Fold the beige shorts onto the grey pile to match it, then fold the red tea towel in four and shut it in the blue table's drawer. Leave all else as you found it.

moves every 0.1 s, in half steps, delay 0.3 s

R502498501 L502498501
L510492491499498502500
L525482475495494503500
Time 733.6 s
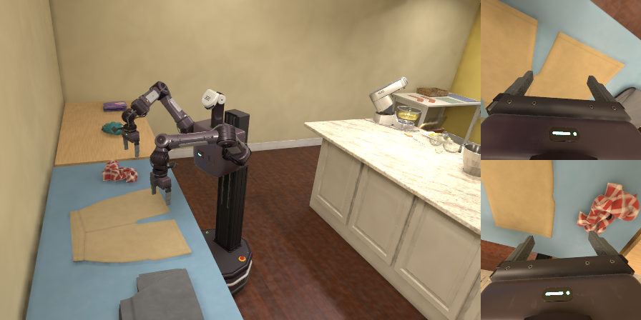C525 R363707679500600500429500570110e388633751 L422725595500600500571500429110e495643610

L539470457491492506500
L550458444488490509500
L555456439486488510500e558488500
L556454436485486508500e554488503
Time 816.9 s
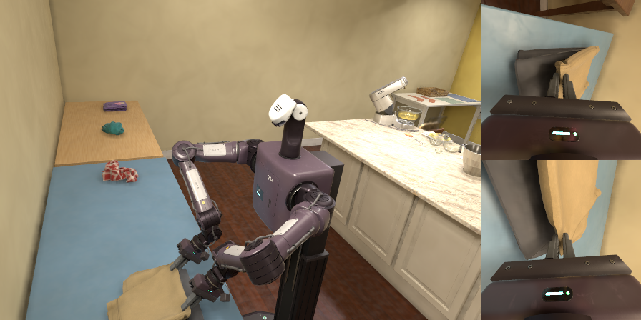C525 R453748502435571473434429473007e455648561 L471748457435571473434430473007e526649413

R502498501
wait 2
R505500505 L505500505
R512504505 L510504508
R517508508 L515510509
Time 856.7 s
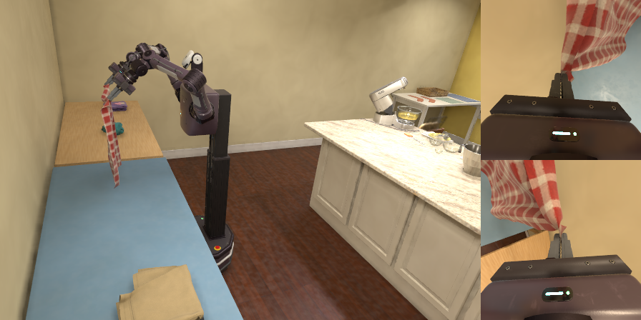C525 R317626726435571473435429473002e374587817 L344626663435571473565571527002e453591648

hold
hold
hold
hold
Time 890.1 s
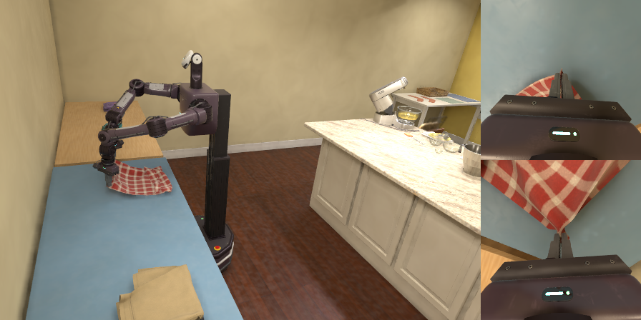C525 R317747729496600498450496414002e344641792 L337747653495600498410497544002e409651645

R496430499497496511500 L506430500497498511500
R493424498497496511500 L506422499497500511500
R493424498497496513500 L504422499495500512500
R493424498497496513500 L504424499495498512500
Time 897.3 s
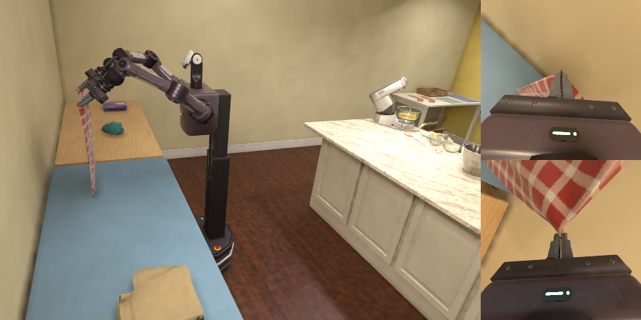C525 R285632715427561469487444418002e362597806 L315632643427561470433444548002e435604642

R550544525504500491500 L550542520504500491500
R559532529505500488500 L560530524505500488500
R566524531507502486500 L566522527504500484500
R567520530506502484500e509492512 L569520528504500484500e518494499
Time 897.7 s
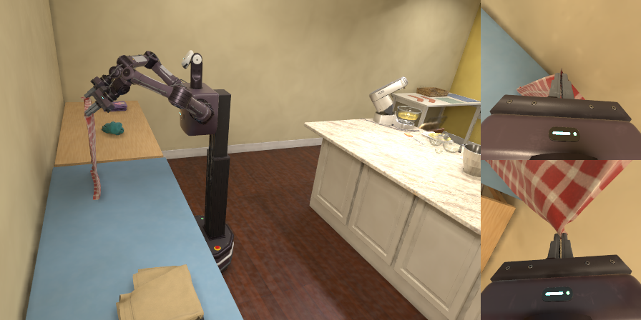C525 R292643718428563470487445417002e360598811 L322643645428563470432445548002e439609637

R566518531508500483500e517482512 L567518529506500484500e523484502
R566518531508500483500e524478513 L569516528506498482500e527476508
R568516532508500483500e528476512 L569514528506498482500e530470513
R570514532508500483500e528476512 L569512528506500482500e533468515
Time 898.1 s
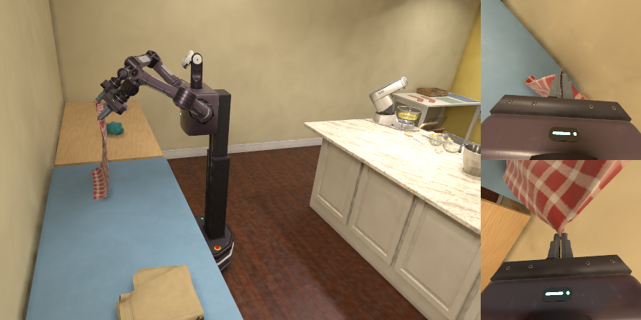C525 R305649724436571473481450416002e362598815 L336649651435571473427450546002e444610635

R570512532508500483500e519484512 L571510530508500482500e530474513
R568512532508500482500e517488512 L571512530508498482500e530478513
R568512532508500482500e526482512 L569514528506498482500e525484510
R568516532508502482500e521486511 L566516527506500482500e519494503
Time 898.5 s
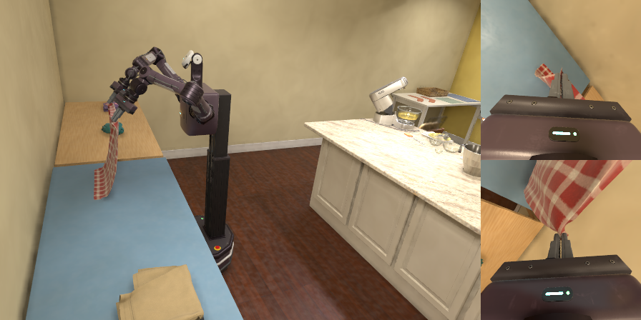C525 R320652730445580477475457413002e368593819 L351652657445580477421458544002e452604637

R566524531510502481500e508496508 L566522527508500482500e514500499
R561534528510500481500e497504505 L564532525507500480500
R558542527510500481500e493508506 L560542524507500480500
R556546527510500481500e491510504 L555546523507500480500
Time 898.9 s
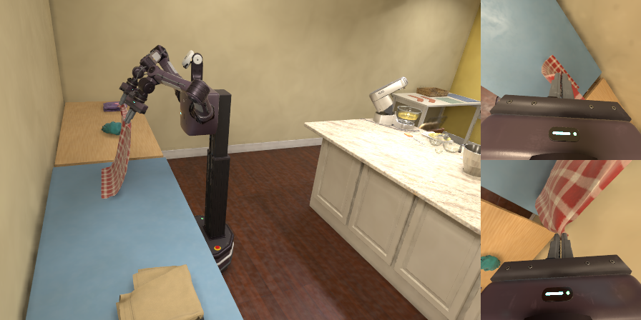C525 R335656736456588481470466411002e373590823 L365656663455588482416466541002e459601638

R554546526510500481500e488510503 L555546523507500480500
R551550524508500482500e485512500 L553548522506500482500
R547556523506500484500 L548554519504498484500
R542558520507500488500 L543558516505500486500
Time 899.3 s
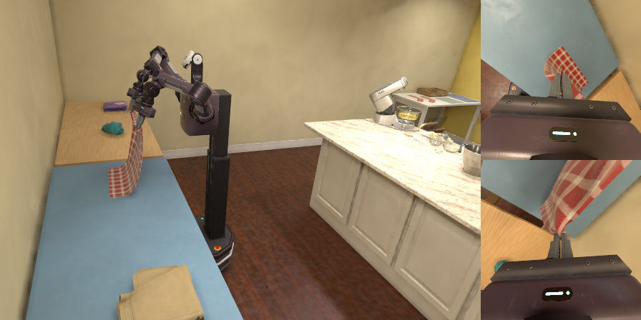C525 R347665742469594487466476409002e372591825 L378665668468594487412476540002e461603637

R537560517507500488500 L539560515505500486500
R537560517505500488500 L537560515503500487500
R535558518505500488500 L536558514503500489500
R527546516504498491500e485510491 L530544511504500491500e495508495
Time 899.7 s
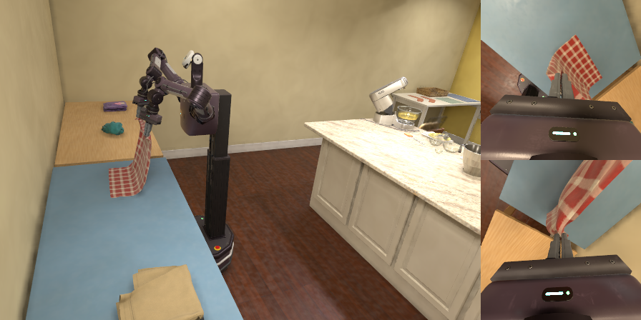C525 R356677746479597491464484408002e368594825 L387677672479597492409483539002e461607634

R519530512503498495500e492504492 L520528507500500494500e494500500
R512514507 L514512505499500496500
L507504502
R503500505502500500500
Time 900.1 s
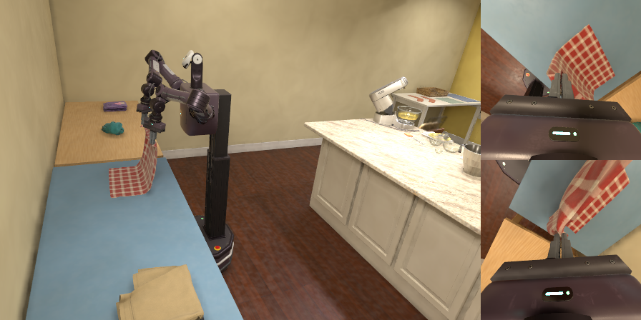C525 R362688748486599494463489408003e364598824 L393688675486599495408489538002e460611632

hold
hold
hold
hold
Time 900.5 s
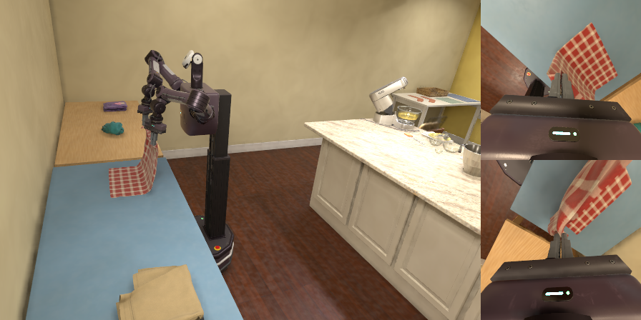C525 R363690748487599494463490408002e364598823 L394690675487599495408490538002e460611632

hold
hold
hold
hold
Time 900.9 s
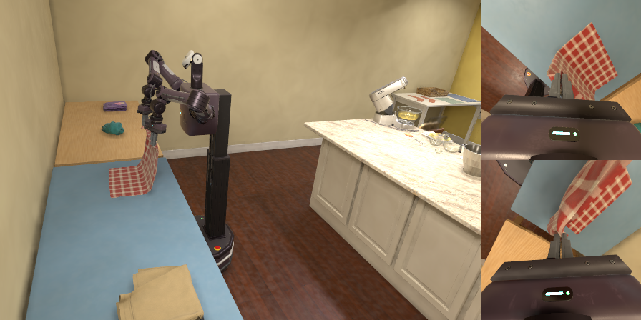C525 R363690748487599494463490408002e364598823 L394690675487599495408490538002e460611632

hold
R507516511501500498500 L506514507499500496500
R513532517504500493500 L510532514502502493500
R515546525506502490500 L513546519504502491500
R515556527506502490500 L511554520503502487500
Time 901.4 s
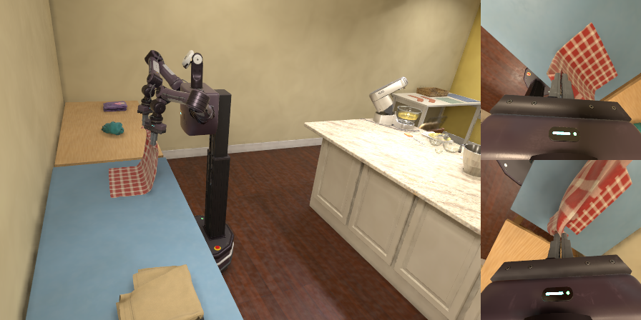C525 R363690748487599494463490408002e364598823 L394690675487599495408490538002e460611632

R502558518504502491500 L497556513501502489500
R484556508504502493500e479524483 L480554503502502491500e448504507
R467550498503500495500e480520476 L467550492e451504508
R458544490501500498500e479520474 L459544484
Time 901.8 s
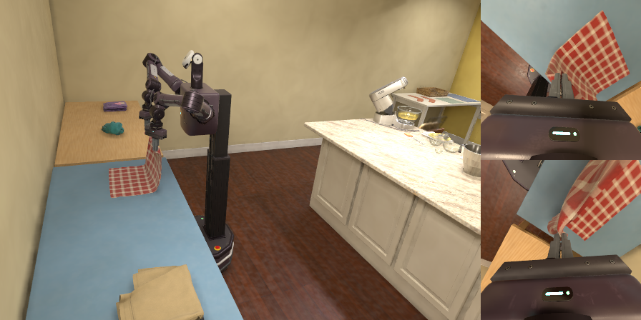C525 R366701753494600497461495408002e360603823 L396701679494600498408496539002e453612632

R456542488 L454540483500502498500
R456540488502500500500 L454540483
R456540488501500498500 L452540481e453530503
R455540486 L452540481500500498500e455536503
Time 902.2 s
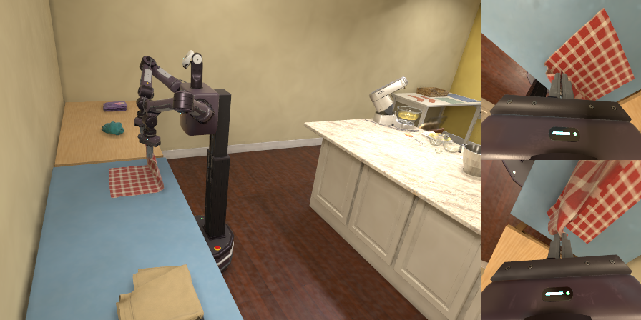C525 R358712751498600499460498408002e355608819 L387712677498600499408498540002e443614633

R453540487502500500500 L454540481
R453540487e477542475 L454540483
R453542487502502500500 L454540483498502500500
R456544488 L452542481e456532513
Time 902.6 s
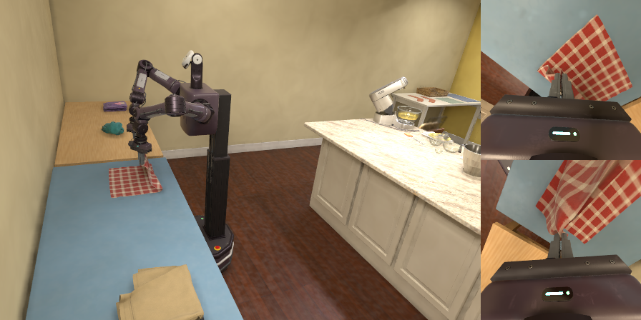C525 R348721747499600499460499409002e351613814 L376721673499600500409499540002e433619634

R457544486 L454542481e459544510
R457544484e483550475 L458544480
R457544484 L457544478
R457544486 L456544480500502500500
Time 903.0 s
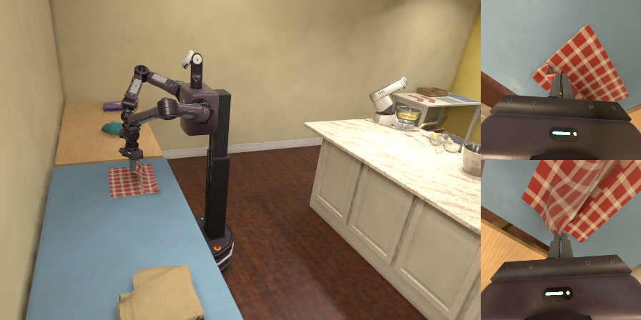C525 R337730744500600500458500409003e347621808 L365730669499600500409499541002e424625637

R455544486 L456544480
R455544485e493544465 L456542480
R457544484e494552467 L458542480e461548526
R459546485 L458544480e464550528
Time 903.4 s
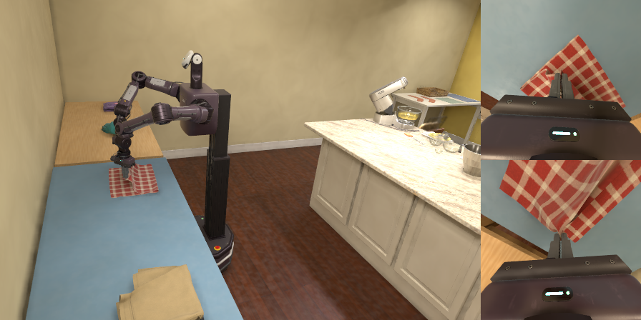C525 R328740739500600500458500409002e344630802 L355740665500600501409499542002e417632640

R462550487 L462550481e461544534
R465548490 L465548484e461542534
R473538492 L476538487e472540528
R487528497e503534479 L488526493e481534521
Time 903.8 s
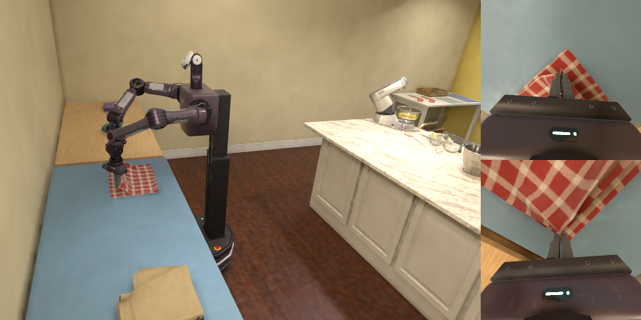C525 R318751735500600500458500409002e343640795 L345751661500600501409499542002e409641644

R496512499 L497510495e487518514
Le490508509
L502498500
hold
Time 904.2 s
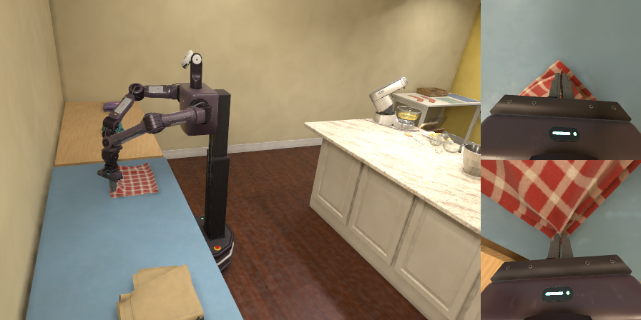C525 R313758733500600500459500409002e344647789 L340758659500600501409499542002e404648649

R499498504
hold
hold
R501504504500502500500 L504504499
R499510504 L504510499
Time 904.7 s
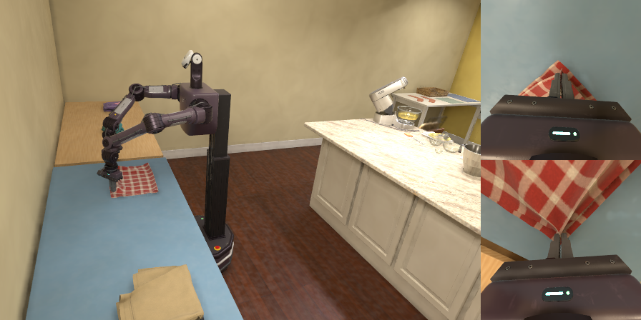C525 R313758733500600500459500409002e344648789 L340758659499600501409499542002e404648650

R499516504 L504516499
R499518504 L503516497
R497514503 L503514497
R499508502 L501510498
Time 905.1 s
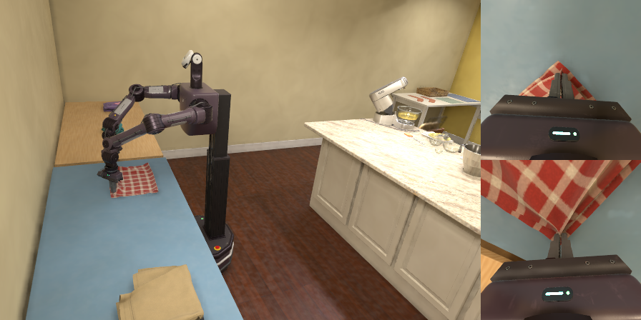C525 R312760733500600499458500409002e344649789 L340760659499600501409499542002e404649650

R501506506
R501502506
hold
hold
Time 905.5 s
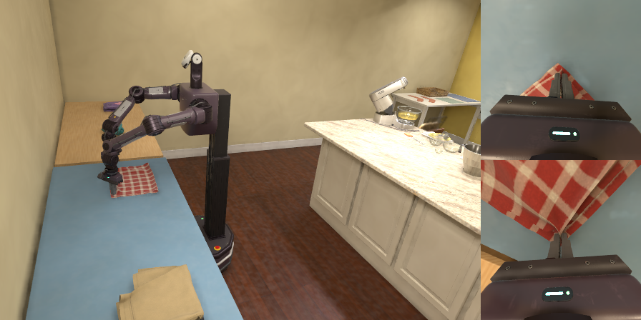C525 R312763733500600499458499409002e344651787 L340763659499600501409499542002e403651651

hold
R501500504502500501540 L503498497498500499540
R501500506502500501540 L503498497498500499540
R501500506500498500540 L504498499498502500540
R501498506500498500540 L504498499498502500540
R504498501500500500528 L500496502500500500540
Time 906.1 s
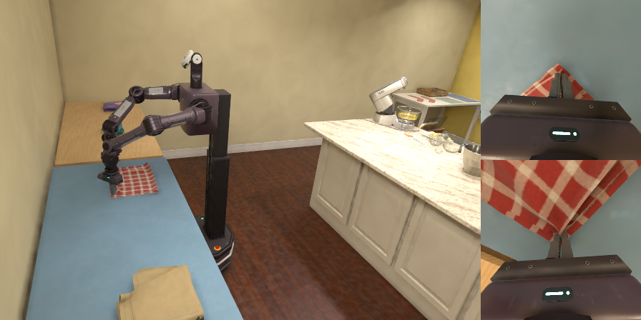C525 R312763733500600500458500409003e344651787 L340763659500600501409499542002e403652651

L500496502500500500531
hold
hold
hold
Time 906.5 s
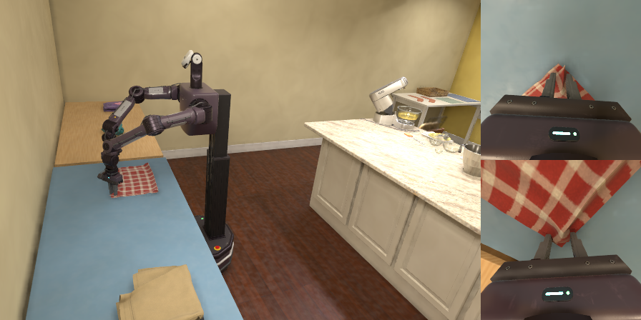C525 R312763733500600500458500409042e344651787 L340763658500600500409500542027e403651651

hold
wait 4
R502492501 L502494501
R500482502 L502484501
R500472502 L502472501
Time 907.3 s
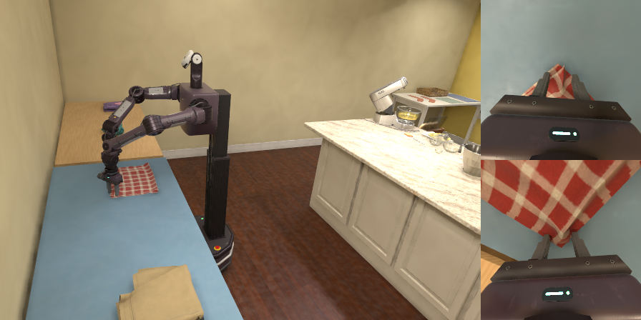C525 R312763733500600500458500409044e344651787 L340763658500600500409500542044e403651651

R502466501 L504464501
R500460502 L504460499
R501460504 L502460500
R500460502 L502460500
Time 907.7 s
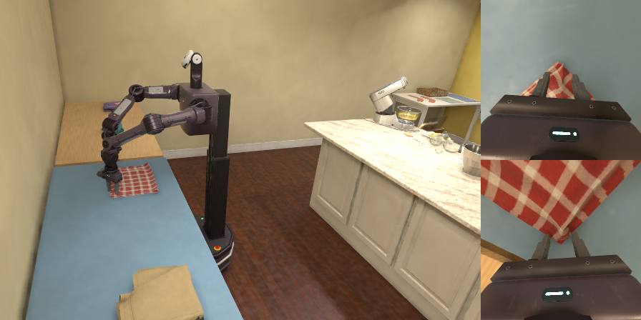C525 R312759733500600500458500409044e344649788 L340759658500600500409500542044e404649650

R500460502 L502462500
R500466502 L502466500
R502476501 L502476501
R502486501 L502484501
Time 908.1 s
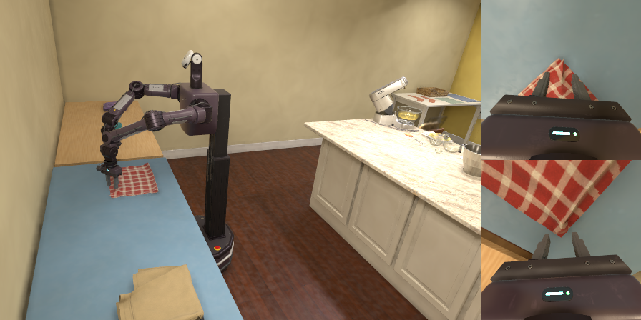C525 R311750734500600500458500409044e344644791 L340750658499600500409499542044e406644648

R502494501
hold
hold
hold
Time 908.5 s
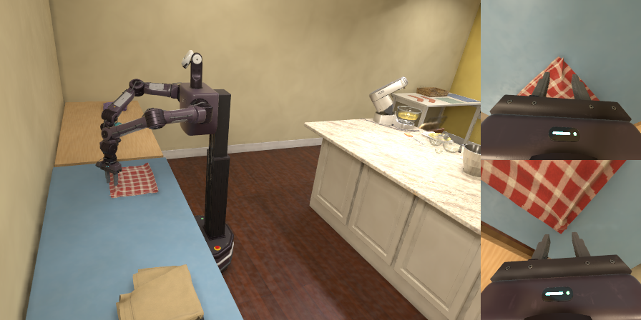C525 R311746734500600500458500409044e344641792 L340746658499600500409499542044e407641647

hold
B499502498
B497507490
B495515480
R504496501 B492523469
B489530459
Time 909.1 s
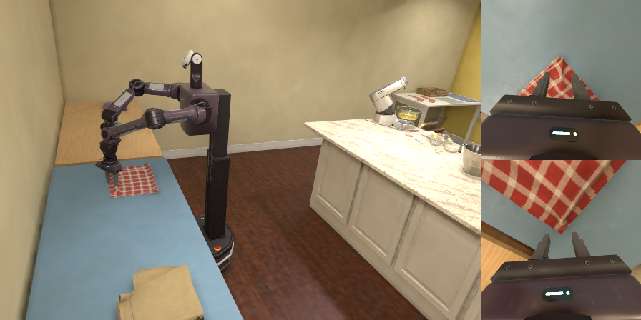C525 R311746734500600500458500409044e344641792 L340746658500600500410500543044e407641647

L505498497 B487537451
B486542444
B485547437
B484551431
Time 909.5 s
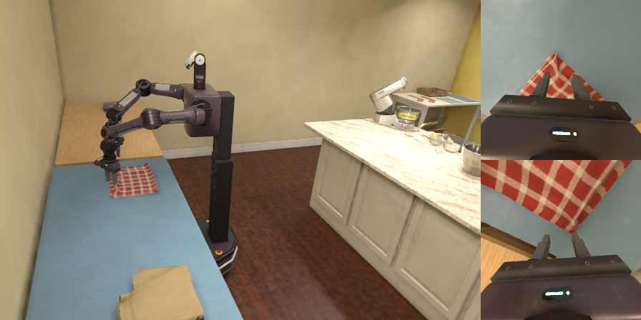C525 R318746741500600500448500415044e354641795 L338746662500600500415500552044e403641644

B484554427
B483556425
B483557424
B483557424
